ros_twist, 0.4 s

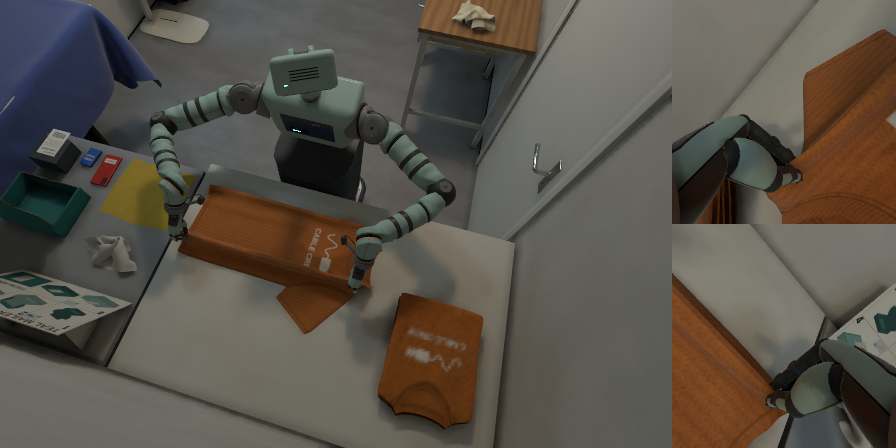R 584 -313 63, -4 0 -100, 100 0 -4, 0, tips 12 30 105, 18 41 105, 3 42 105. L 587 297 63, -4 0 -100, -100 0 4, 0, tips 13 -30 105, 18 -42 105, 3 -42 106. Base. Camera 950 333 1315, -40 -11 -91, -28 96 1

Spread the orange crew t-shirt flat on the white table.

right_twist: {linear: {x: -0.050, y: -0.001, z: 0.067}, angular: {x: -0.01, y: 0.08, z: 0.00}}
right_gripper: {position: 0.000}
right_thumb: {thumb_x: 0.000, thumb_y: 0.000, thumb_z: 0.000}
right_index: {index_x: 0.000, index_y: 0.000, index_z: 0.000}
right_middle: {middle_x: 0.000, middle_y: 0.000, middle_z: 0.000}
left_twist: {linear: {x: -0.052, y: -0.001, z: 0.068}, angular: {x: 0.00, y: 0.09, z: 0.00}}
left_gripper: {position: 0.000}
left_thumb: {thumb_x: 0.000, thumb_y: 0.000, thumb_z: 0.000}
left_index: {index_x: 0.000, index_y: 0.000, index_z: 0.000}
left_middle: {middle_x: 0.000, middle_y: 0.000, middle_z: 0.000}
cmd_vel: {linear: {x: 0.000, y: 0.000}, angular: {z: 0.000}}
